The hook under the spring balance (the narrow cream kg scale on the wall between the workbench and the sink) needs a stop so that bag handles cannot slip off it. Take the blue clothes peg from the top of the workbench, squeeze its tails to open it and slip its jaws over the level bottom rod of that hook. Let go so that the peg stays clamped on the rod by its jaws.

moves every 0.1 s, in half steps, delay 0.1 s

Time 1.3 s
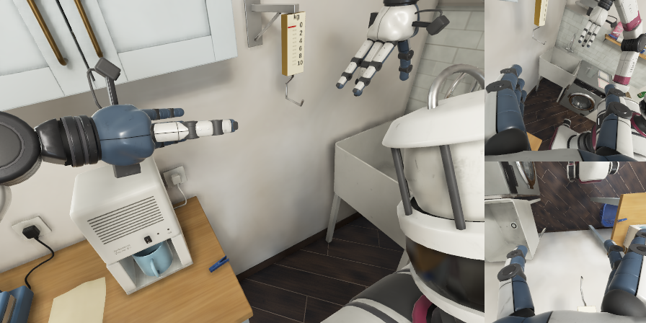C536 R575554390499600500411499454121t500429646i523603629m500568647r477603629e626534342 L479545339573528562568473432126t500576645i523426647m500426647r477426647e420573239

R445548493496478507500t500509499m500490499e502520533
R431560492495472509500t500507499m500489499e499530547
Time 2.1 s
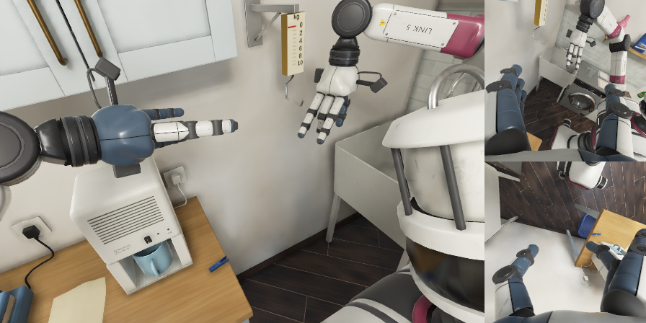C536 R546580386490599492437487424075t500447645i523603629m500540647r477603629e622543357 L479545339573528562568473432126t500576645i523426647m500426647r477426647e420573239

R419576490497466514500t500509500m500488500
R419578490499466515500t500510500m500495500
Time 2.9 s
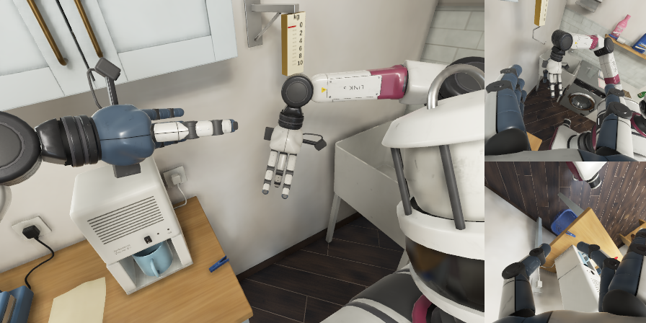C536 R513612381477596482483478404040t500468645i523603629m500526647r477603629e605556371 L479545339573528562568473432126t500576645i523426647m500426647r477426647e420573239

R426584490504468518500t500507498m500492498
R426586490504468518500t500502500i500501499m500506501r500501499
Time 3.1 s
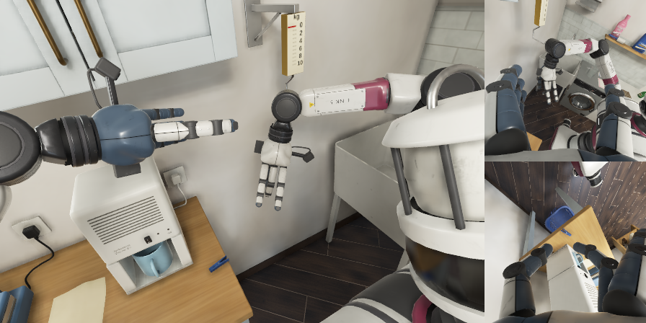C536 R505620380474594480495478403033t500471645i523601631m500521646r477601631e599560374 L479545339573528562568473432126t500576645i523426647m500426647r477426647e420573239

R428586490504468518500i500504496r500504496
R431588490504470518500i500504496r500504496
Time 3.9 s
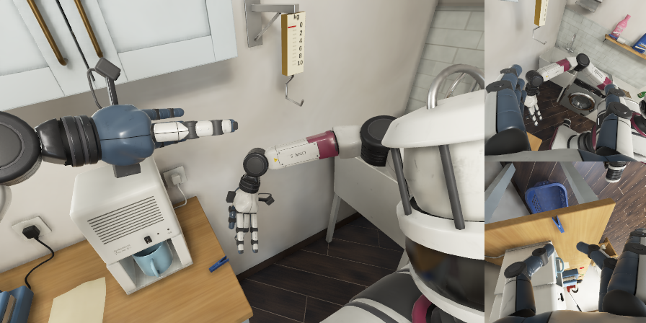C536 R478657375462588471542488410036t500473644i523599632m500526646r477600632e578588381 L479545339573528562568473432126t500576645i523426647m500426647r477426647e420573239

R464584492508478515500
R474570493506482515500
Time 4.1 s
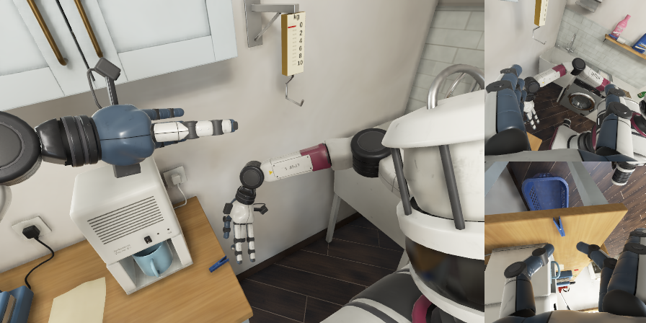C536 R473667373460586469551493414036t500473644i523599632m500526646r477599632e574596381 L479545339573528562568473432126t500576645i523426647m500426647r477426647e420573239

R484556496505486512500
R491540495504490509500
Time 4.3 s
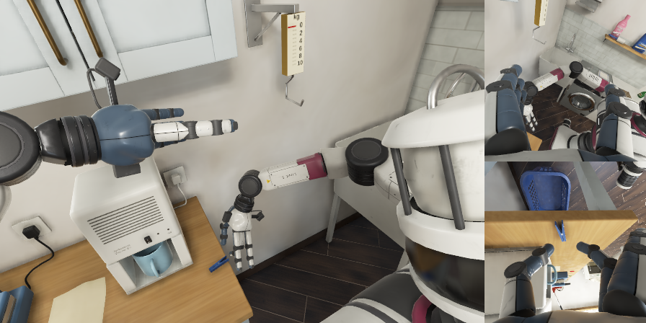C536 R471673373458585468556496417036t500473644i523599632m500526646r477599632e572603380 L479545339573528562568473432126t500576645i523426647m500426647r477426647e420573239

R495526497503494506500
R498514499
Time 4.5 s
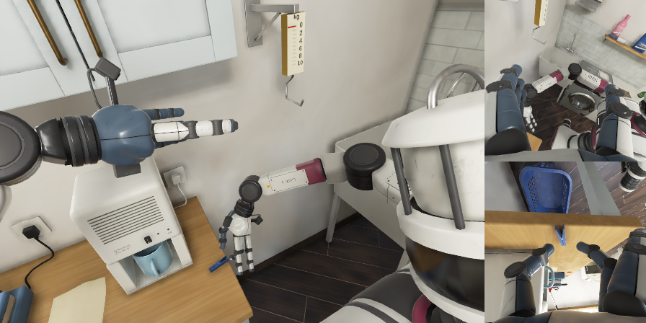C536 R470677372457584467559499419036t500473644i523599632m500526646r477599632e571606380 L479545339573528562568473432126t500576645i523426647m500426647r477426647e420573239

hold
R500502500
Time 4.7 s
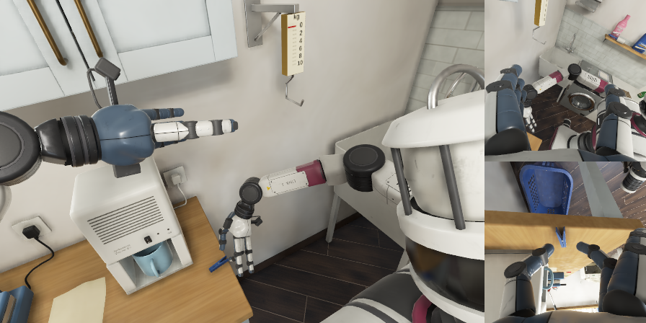C536 R470678372456584467560500420036t500473644i523599632m500526646r477599632e571608380 L479545339573528562568473432126t500576645i523426647m500426647r477426647e420573239

hold
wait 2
R497504501500498500500
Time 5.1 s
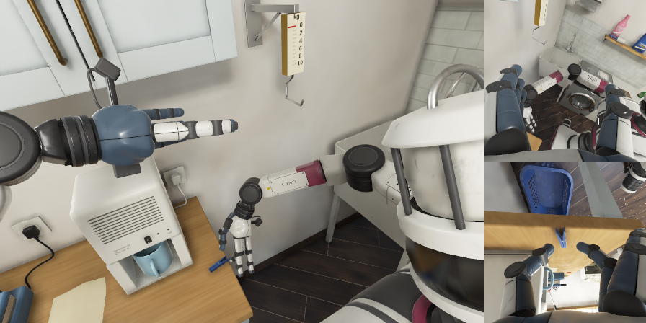C536 R470678372456584467559500420036t500473644i523599632m500526646r477599632e571608380 L479545339573528562568473432126t500576645i523426647m500426647r477426647e420573239

R495508502
R493510501
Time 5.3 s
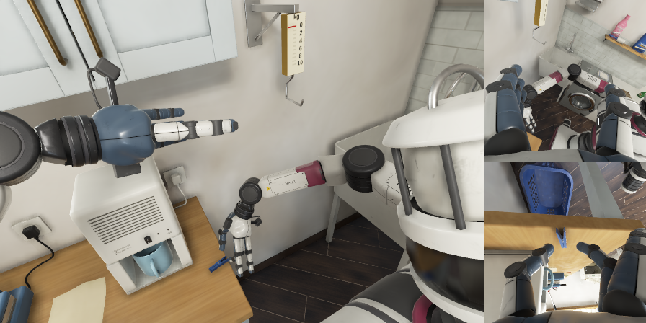C536 R469679372456584467560500420036t500473644i523599632m500526646r477599632e571608380 L479545339573528562568473432126t500576645i523426647m500426647r477426647e420573239

R494510499
R496510500
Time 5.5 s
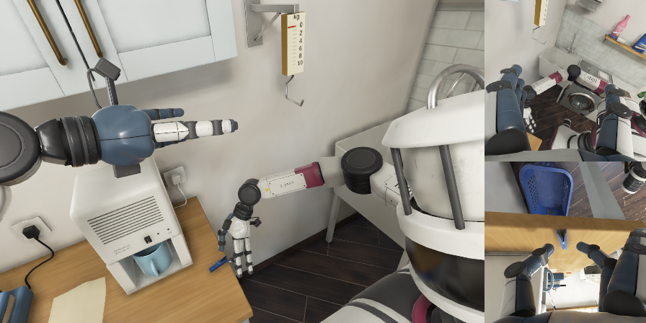C536 R469680372456584467560500420036t500473644i523599632m500526646r477599632e570609380 L479545339573528562568473432126t500576645i523426647m500426647r477426647e420573239

R495510502501498498500
R493510501
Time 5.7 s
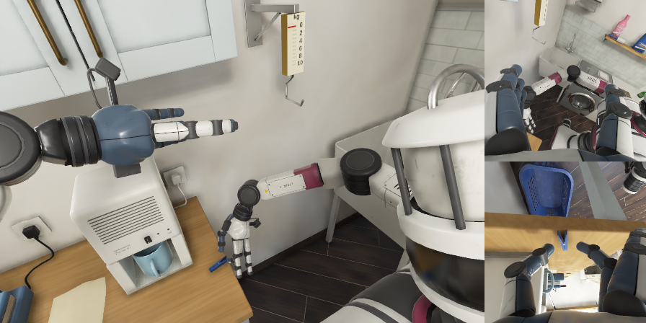C536 R468681372456584467560500420036t500473644i523599632m500526646r477599632e569610379 L479545339573528562568473432126t500576645i523426647m500426647r477426647e420573239

R494510499
R494510499
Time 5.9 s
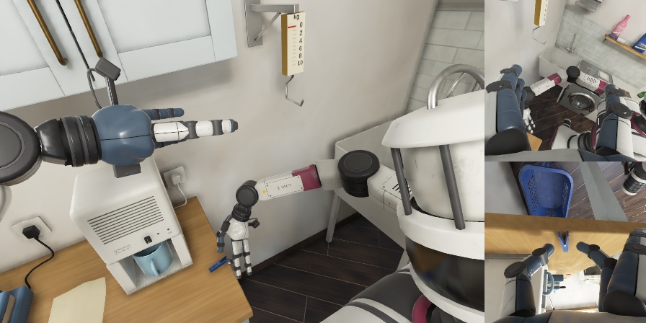C536 R467682372457584467561500421036t500473644i523599632m500526646r477599632e568611379 L479545339573528562568473432126t500576645i523426647m500426647r477426647e420573239

R495510502
R496510500
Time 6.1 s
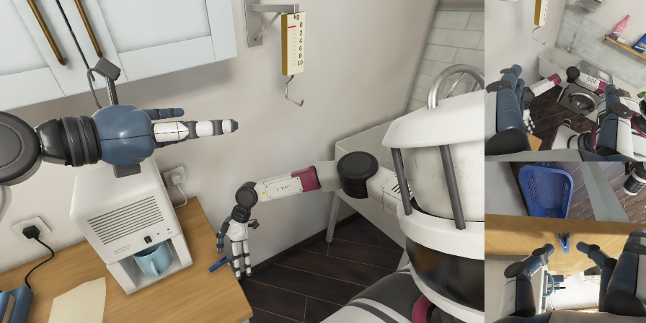C536 R467683372457584467561500421036t500473644i523599632m500526646r477599632e567611378 L480545339573528562568473432126t500576645i523426647m500426647r477426647e420573239

R498510499
R500510500
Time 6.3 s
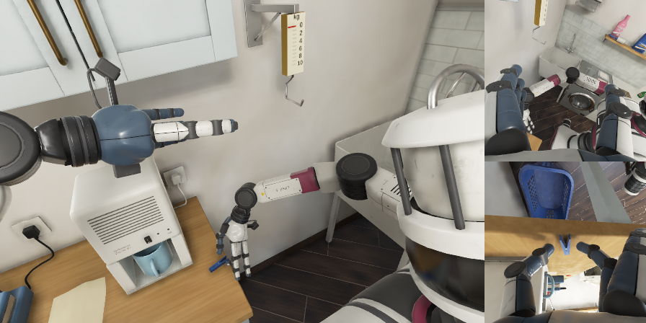C536 R467684372457584467561500421036t500473644i523599632m500526646r477599632e567612378 L479545339573528562568473432126t500576645i523426647m500426647r477426647e420573239

R502512501
R500512500
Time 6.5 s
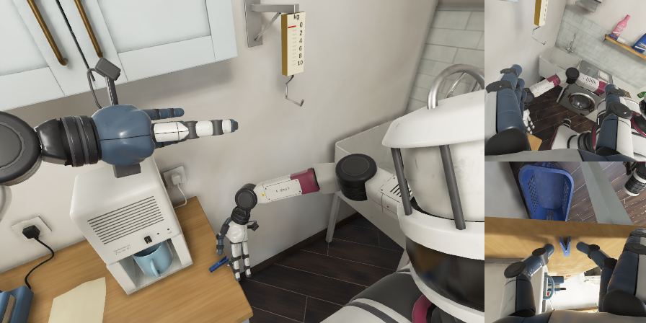C536 R467685372457584467561500421036t500473644i523599632m500526646r477599632e566613378 L479545339573528562568473432126t500576645i523426647m500426647r477426647e420573239

R500512500
R500500500t500499501
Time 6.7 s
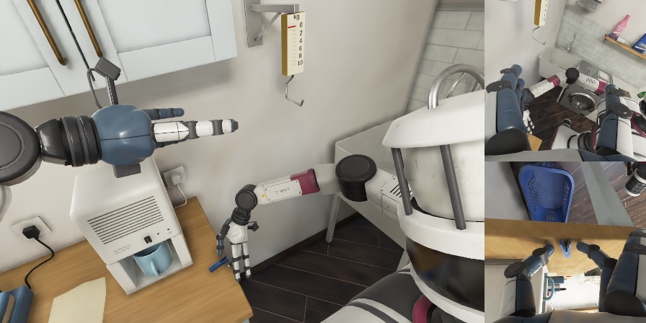C536 R467686372457584467561500421035t500473644i523599632m500526646r477599632e566613378 L480545339573528562568473432126t500576645i523426647m500426647r477426647e420573239

hold
R500500500
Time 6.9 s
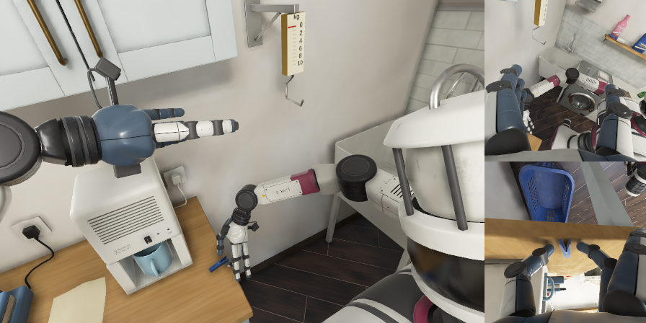C536 R467686372457584467561500421036t500473645i523599632m500526646r477599632e566614378 L479545339573528562568473432126t500576645i523426647m500426647r477426647e420573239

hold
hold
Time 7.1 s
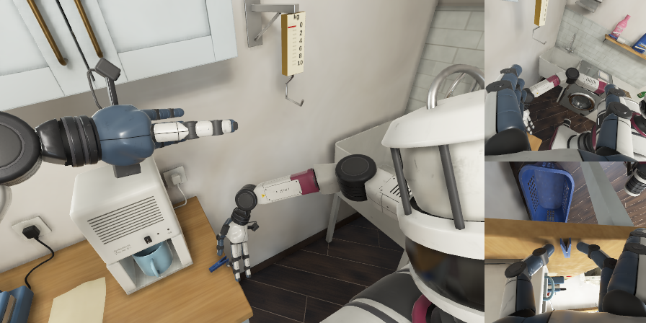C536 R467686372457584467561500421036t500473645i523599632m500526646r477599632e567613378 L479545339573528562568473432126t500576645i523426647m500426647r477426647e420574239

hold
Rt500505500i500503497m500496500r500503497
hold
Rt500505500m500496500
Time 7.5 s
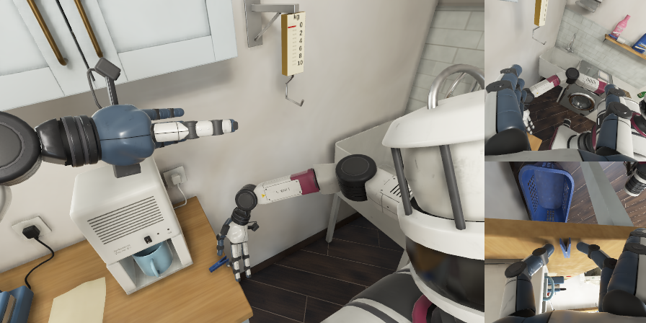C536 R467685372457584467561500421035t500473645i523599632m500526646r477599632e567613378 L479545339573528562568473432126t500576645i523426647m500426647r477426647e420573239

Rt500505500m500496500
Rt500505500m500496500
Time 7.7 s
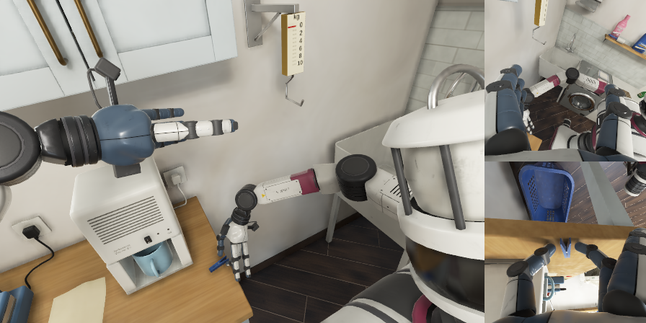C536 R467685372457584467561500421029t500476645i523599633m500523646r477599633e567613378 L479545339573528562568473432126t500576645i523426647m500426647r477426647e420573239

Rt500506500m500496501
Rt500506500m500496501
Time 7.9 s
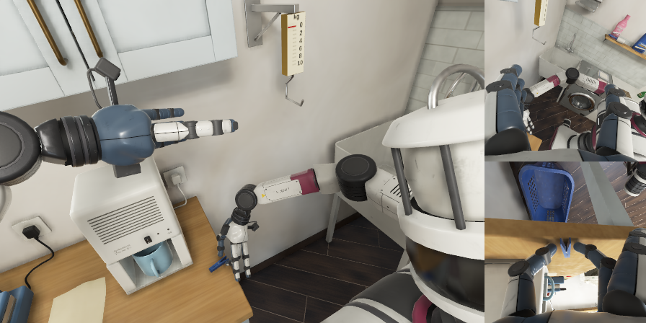C536 R467685372457584467561500421025t500478645i523599633m500520646r477599633e567613378 L479545339573528562568473432126t500576645i523426647m500426647r477426647e420573239

Rt500506500m500495500
Rt500506500m500494500
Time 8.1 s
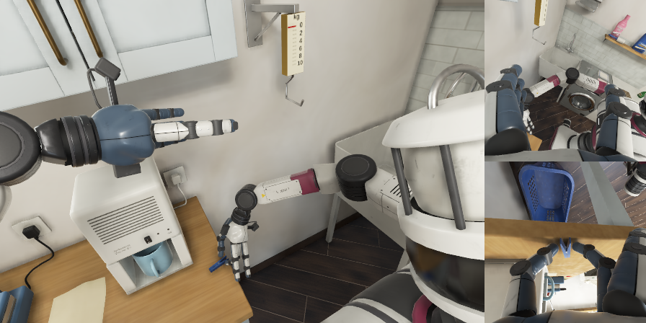C536 R467685372457584467561500421021t500480645i523599633m500518647r477599633e567613378 L479545339573528562568473432126t500576645i523426647m500426647r477426647e420573239

Rt500506500m500494500
Rt500506500m500494500
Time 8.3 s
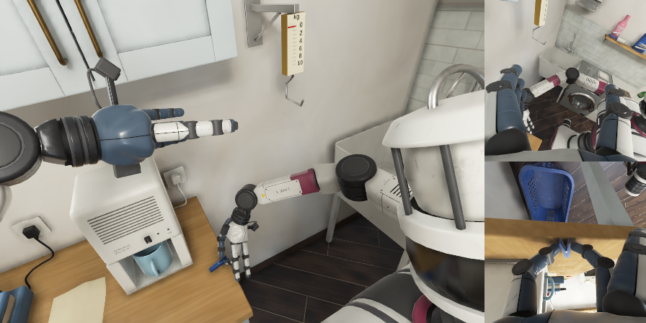C536 R467685372457584467561500421015t500483645i523599633m500516647r477599633e567613378 L479545339573528562568473432126t500576645i523426647m500426647r477426647e420573239

Rt500509496i500503497m500486494r500503497
Rt500519490i500500499m500471484r500500499
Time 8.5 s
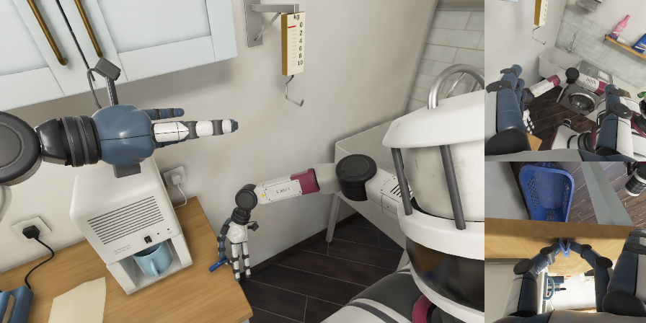C536 R467685372457584467561500421013t500484646i523599633m500515648r477599633e567613378 L479545339573528562568473432126t500576645i523426647m500426647r477426647e420573239

Rt500528483i500497502m500459471r500497502
Rt500526485i500495504m500464475r500495504
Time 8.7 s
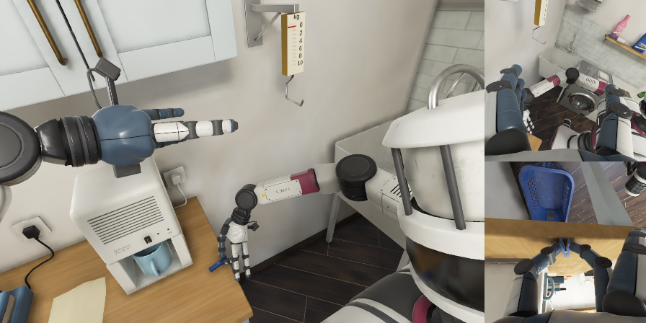C536 R467685372457584467561500421008t500486645i523597634m500512646r477597634e567613378 L479545339573528562568473432126t500576645i523426647m500426647r477426647e420573239

Rt500519490i500495504m500474485r500495504
Rt500513495i500496503m500482492r500495503
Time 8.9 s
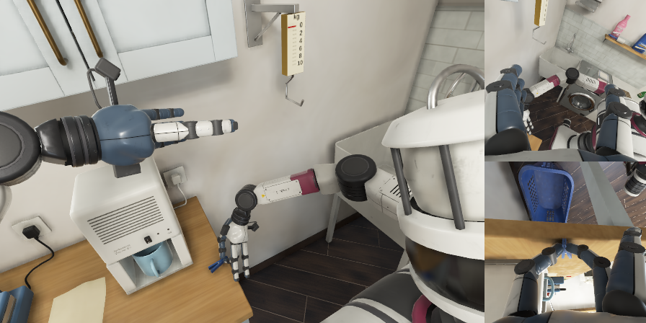C536 R467686372457584467561500421002t500488643i523593637m500508644r477593637e566613378 L479545339573528562568473432126t500576645i523426647m500426647r477426647e420573239

Rt500511496m500485494r500497502
Rm500485493
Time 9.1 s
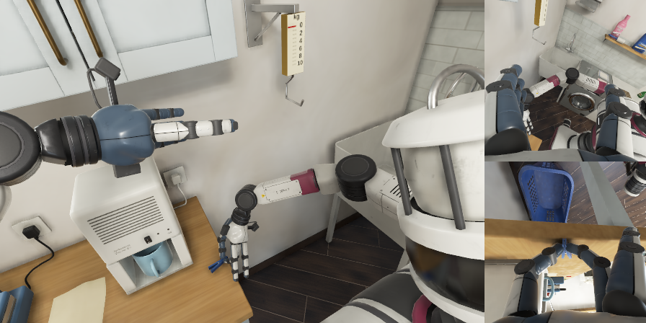C536 R467686372457584467561500421003t500488643i523591639m500509645r477590639e566613378 L479545339573528562568473432126t500576645i523426647m500426647r477426647e420573239

Rm500484492r500497502
Rr500498501
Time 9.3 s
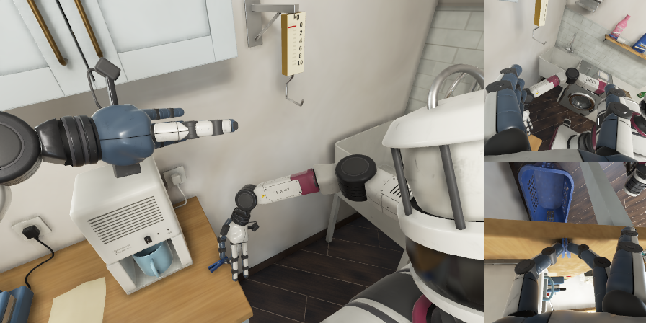C536 R467686372457584467561500421005t500488644i523589640m500510646r477589640e566613378 L479545339573528562568473432126t500576645i523426647m500426647r477426647e420573239

hold
hold
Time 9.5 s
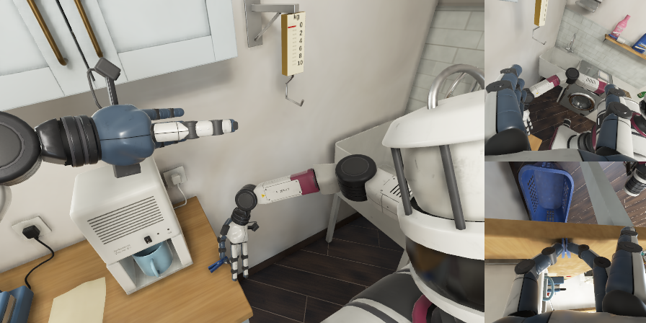C536 R467686372457584467561500421005t500488644i523589640m500510646r477586642e566613378 L479545339573528562568473432126t500576645i523426647m500426647r477426647e420573239

Ri500506496r500509493
Rr500512491
Ri500506495r500513490
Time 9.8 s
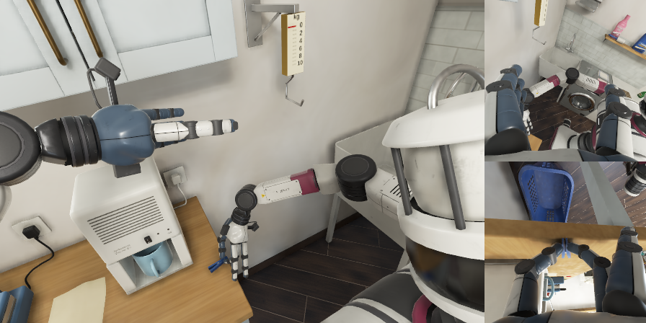C536 R467686372457584467561500421005t500488644i523589640m500510646r477588640e566613378 L479545339573528562568473432126t500576645i523426647m500426647r477426647e420573239

Ri500506495r500511491
Ri500506495
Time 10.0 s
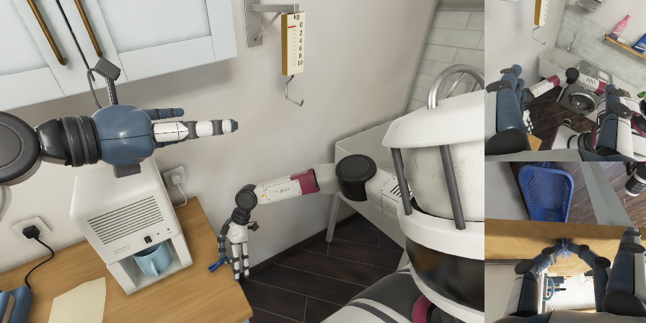C536 R467686372457584467561500421005t500488644i523593637m500510646r477596634e566613378 L479545339573528562568473432126t500576645i523426647m500426647r477426647e420573239

hold
Ri500506495
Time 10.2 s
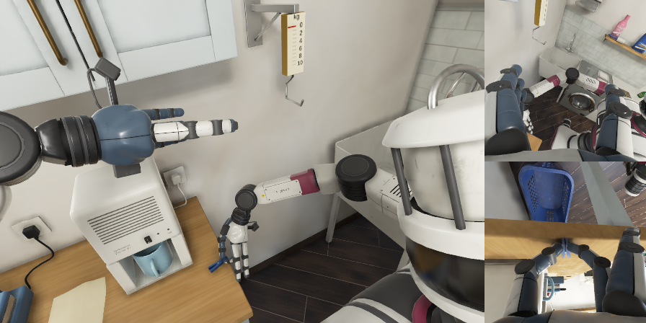C536 R467686372457584467561500421005t500488644i523593637m500510646r477602630e566613378 L479545339573528562568473432126t500576645i523426647m500426647r477426647e420573239

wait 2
Rt500503499i500507494m500494498r500499501
Rt500508497i500504497m500487495r500497503
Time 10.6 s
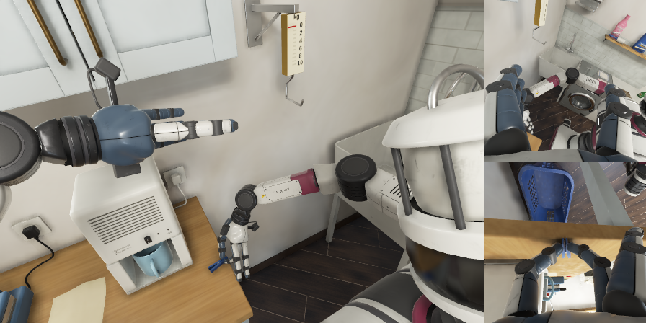C536 R467686372457584467561500421005t500488644i523595635m500510646r477603628e566613378 L479545339573528562568473432126t500576645i523426647m500426647r477426647e420573239

Rt500512495i500499500m500479490r500494505
Ri500495504r500494505
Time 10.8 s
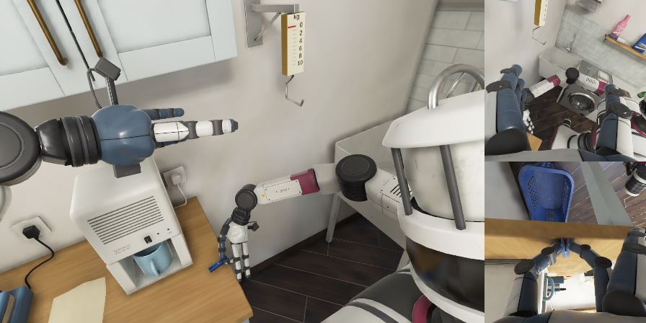C536 R467685372457584467561500421009t500486645i523598634m500513647r477602629e566613378 L479545339573528562568473432126t500576645i523426647m500426647r477426647e420573239

Ri500494505r500494505
Rt500513494i500493505m500481490r500494505
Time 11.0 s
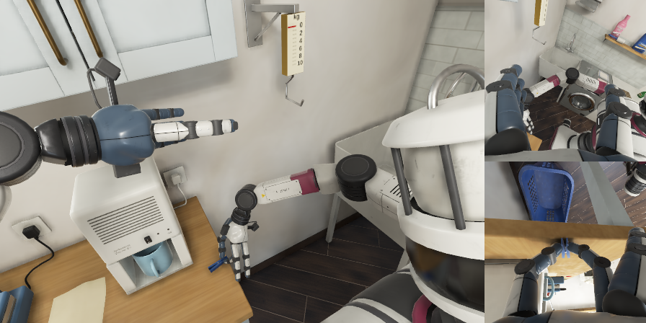C536 R467685372457584467561500421006t500487645i523595635m500510646r477598632e566613378 L479545339573528562568473432126t500576645i523426647m500426647r477426647e420573239

Rm500481491r500493505
Rr500493504
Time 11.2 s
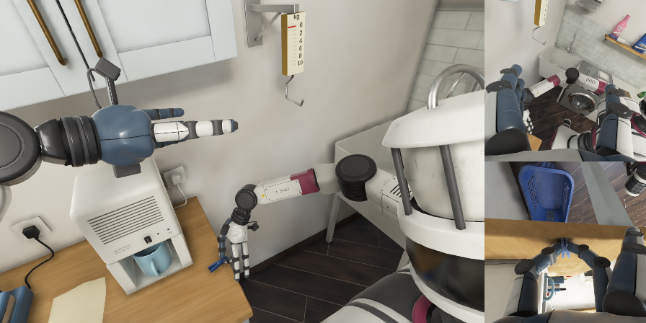C536 R467685372457584467561500421005t500487645i523592638m500510646r477595635e566613378 L479545339573528562568473432126t500576645i523426647m500426647r477426647e420573239

Ri500496502r500493504
Ri500496502r500493504
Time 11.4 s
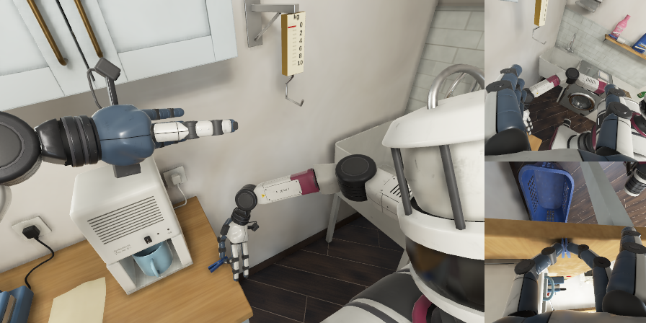C536 R467686372457584467561500421005t500487644i523589640m500510646r477591638e566613378 L479545339573528562568473432126t500576645i523426647m500426647r477426647e420573239

Ri500496502r500493504
Ri500495502r500493504
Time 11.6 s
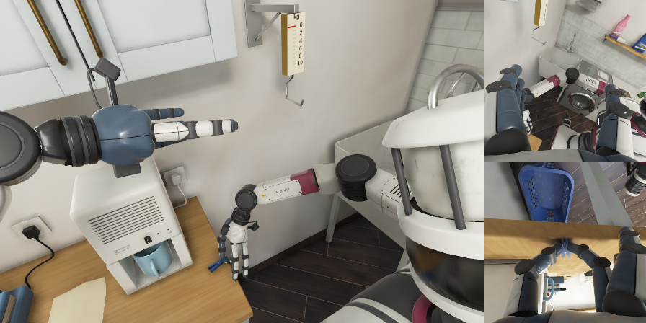C536 R467686372457584467561500421005t500487644i523586641m500510646r477587640e566613378 L479545339573528562568473432126t500576645i523426647m500426647r477426647e420573239

Ri500495502r500493503
hold
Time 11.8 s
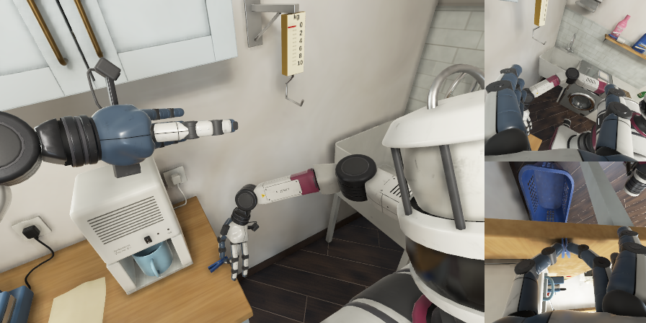C536 R467686372457584467561500421005t500487644i523584642m500510646r477583643e566613378 L479545339573528562568473432126t500576645i523426647m500426647r477426647e420573239

Ri500496502
hold
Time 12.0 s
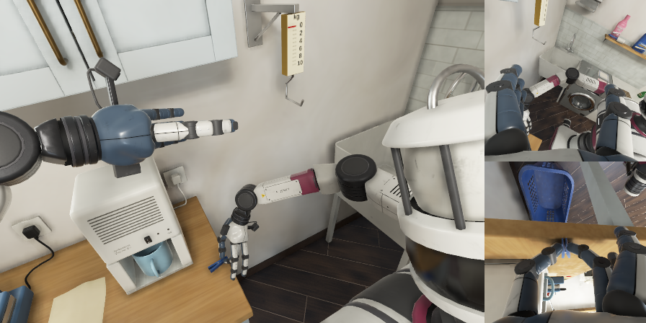C536 R467686372457584467561500421005t500487644i523580644m500510646r477578644e566613378 L479545339573528562568473432126t500576645i523426647m500426647r477426647e420573239

Rt500507497i500499501m500489495
Rt500501500i500502499m500499500
